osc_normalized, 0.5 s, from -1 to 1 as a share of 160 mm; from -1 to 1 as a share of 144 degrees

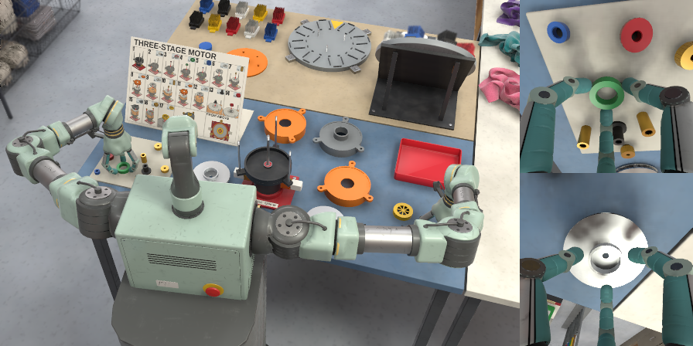R 335 -640 843, 0 0 -100, -15 -99 0, 62, tips 0 -40 147, 33 19 147, -33 19 147. L 498 359 823, 0 0 -100, 96 28 0, 43, tips 0 31 146, 25 -15 147, -25 -15 147. Base. Camera -742 -261 2211, 67 9 -74, 13 -99 0

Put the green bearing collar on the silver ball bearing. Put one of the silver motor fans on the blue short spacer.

[-0.002, 0.007, -0.055, 0.000, 0.000, 0.000, 0.07, 0.000, 0.000, 0.000, 0.000, 0.000, 0.000, 0.000, 0.000, 0.000, -0.005, -0.013, 0.096, 0.001, -0.002, 0.002, 0.67, 0.000, -0.075, -0.028, -0.091, 0.051, -0.043, 0.091, 0.051, -0.043, 0.000, 0.000, 0.000]
